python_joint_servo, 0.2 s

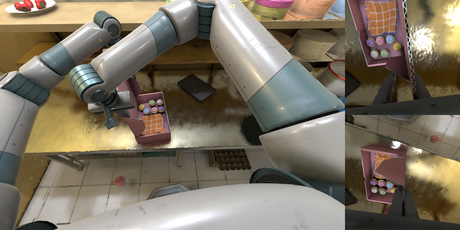R joints 105 -3 -103 113 81 -83 118, 479 117 218, 34 -3 -94, 1 100 -3, 3. L joints 79 21 -68 84 -108 101 -123, 708 97 224, 13 -3 -99, 1 100 -3, 38. Torso joints 766. Base. Head -12 54. Camera 128 -13 661, 57 -12 -81, -20 -98 0
right.servo_j([1.824, -0.057, -1.792, 1.976, 1.408, -1.442, 2.056])
right.gripper.move(0.003)
left.servo_j([1.382, 0.374, -1.194, 1.470, -1.882, 1.755, -2.142])
left.gripper.move(0.038)
torso.move(0.766)
base.move(0.000, 0.000, 0.000)
head.move(-0.201, 0.948)

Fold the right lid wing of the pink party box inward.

right.servo_j([1.824, -0.056, -1.793, 1.975, 1.407, -1.441, 2.052])
right.gripper.move(0.000)
left.servo_j([1.378, 0.382, -1.188, 1.486, -1.855, 1.773, -2.129])
left.gripper.move(0.032)
